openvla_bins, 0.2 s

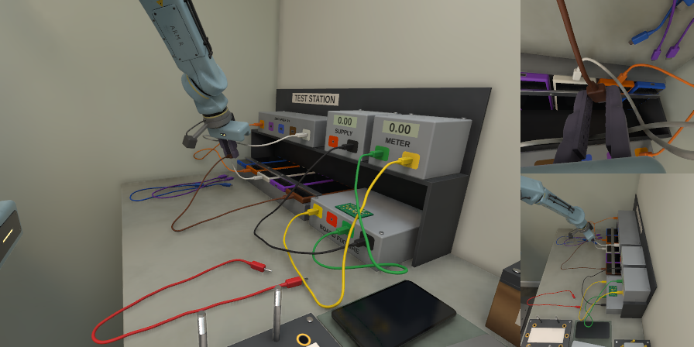R -84 -58 721, 21 77 60, -83 -19 53, 15. Base. Camera 275, 2 -96 -28

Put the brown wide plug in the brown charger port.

146 114 122 127 155 136 0 128 128 128
